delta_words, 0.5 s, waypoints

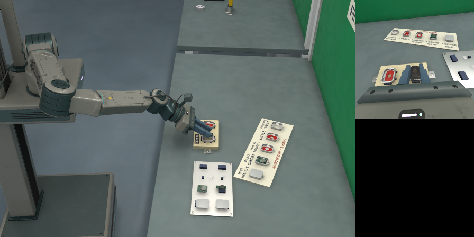R 106 1049 1332, 83 56 -6, -7 0 -100, 22. Camera 1101, 0 60 80, 100 0 0

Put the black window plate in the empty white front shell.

R down 9 tipaway 0 close 4
